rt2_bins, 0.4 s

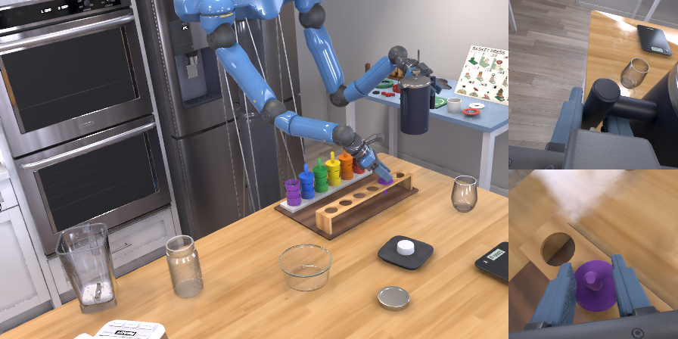R 690 93 105, 36 57 -74, 85 -53 0, 40. L 598 410 320, 88 4 -47, 7 -100 5, 24. Base. Camera 2049 -1092 1049, -81 39 -44, 48 87 -11

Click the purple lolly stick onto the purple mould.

0 128 128 128 128 128 128 236 128 128 128 128 128 128 255 128 128 128
